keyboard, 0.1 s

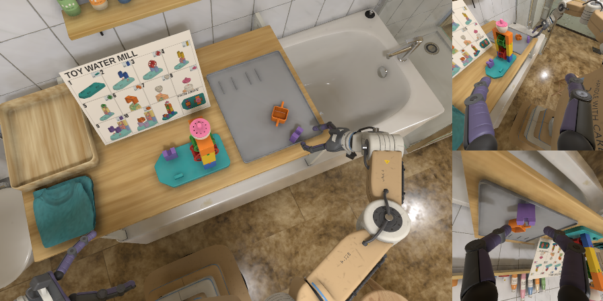R 288 937 369, -51 77 40, -63 -1 -78, 56, tips 0 -37 146, 0 36 147. L -250 665 -19, 66 52 54, 71 -21 -67, 126, tips 0 75 146, 0 -74 147. Base. Camera 1880, 0 95 32, 100 0 0

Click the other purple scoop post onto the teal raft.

R> w1
